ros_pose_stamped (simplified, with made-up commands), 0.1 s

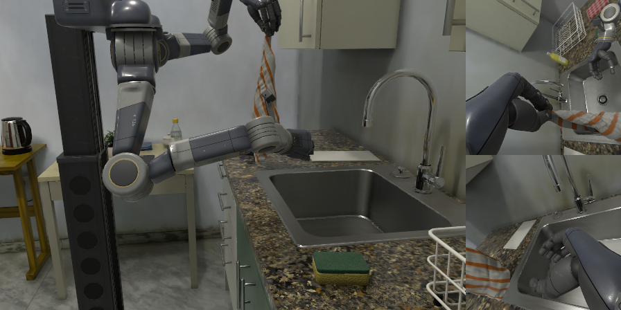R 472 -166 1072, 1 91 -42, 100 -1 0, 43, tips 15 18 125, 21 76 126, 4 76 126, -12 76 121, -28 79 109. L 456 35 1375, 39 -1 -92, -37 91 -17, 0, tips 15 -41 124, 22 -51 126, 8 -47 125, -13 -46 122, -27 -49 109. Base. Camera 190 -1165 1334, 12 95 -27, 99 -13 -1
right_pose: {position: {x: 0.4716, y: -0.1659, z: 1.0721}, orientation: {x: -0.599, y: -0.593, z: -0.381, w: 0.380}}
right_gripper: {position: 0.0431}
right_thumb: {thumb_x: 0.0151, thumb_y: 0.0180, thumb_z: 0.1248}
right_index: {index_x: 0.0210, index_y: 0.0759, index_z: 0.1257}
right_middle: {middle_x: 0.0037, middle_y: 0.0762, middle_z: 0.1256}
right_ring: {ring_x: -0.0125, ring_y: 0.0764, ring_z: 0.1213}
right_little: {little_x: -0.0279, little_y: 0.0786, little_z: 0.1094}
left_pose: {position: {x: 0.4559, y: 0.0350, z: 1.3752}, orientation: {x: -0.203, y: 0.958, z: -0.047, w: 0.196}}
left_gripper: {position: 0.0000}
left_thumb: {thumb_x: 0.0153, thumb_y: -0.0408, thumb_z: 0.1240}
left_index: {index_x: 0.0219, index_y: -0.0508, index_z: 0.1258}
left_middle: {middle_x: 0.0076, middle_y: -0.0473, middle_z: 0.1253}
left_ring: {ring_x: -0.0128, ring_y: -0.0464, ring_z: 0.1217}
left_little: {little_x: -0.0272, little_y: -0.0491, little_z: 0.1094}
base: {forward: 0.0000, left: 0.0000, turn_left: 0.000}

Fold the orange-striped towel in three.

right_pose: {position: {x: 0.4716, y: -0.1661, z: 1.0719}, orientation: {x: -0.599, y: -0.593, z: -0.381, w: 0.380}}
right_gripper: {position: 0.0433}
right_thumb: {thumb_x: 0.0153, thumb_y: 0.0177, thumb_z: 0.1248}
right_index: {index_x: 0.0209, index_y: 0.0760, index_z: 0.1257}
right_ring: {ring_x: -0.0124, ring_y: 0.0764, ring_z: 0.1212}
right_little: {little_x: -0.0278, little_y: 0.0788, little_z: 0.1094}
left_pose: {position: {x: 0.4541, y: 0.0352, z: 1.3750}, orientation: {x: -0.126, y: 0.969, z: -0.022, w: 0.213}}
left_thumb: {thumb_x: 0.0197, thumb_y: -0.0733, thumb_z: 0.1065}
left_index: {index_x: 0.0186, index_y: -0.0297, index_z: 0.1157}
left_middle: {middle_x: 0.0047, middle_y: -0.0380, middle_z: 0.1199}
left_ring: {ring_x: -0.0128, ring_y: -0.0472, ring_z: 0.1217}
left_little: {little_x: -0.0275, little_y: -0.0493, little_z: 0.1094}
base: {forward: -0.0001, left: 0.0000, turn_left: 0.000}
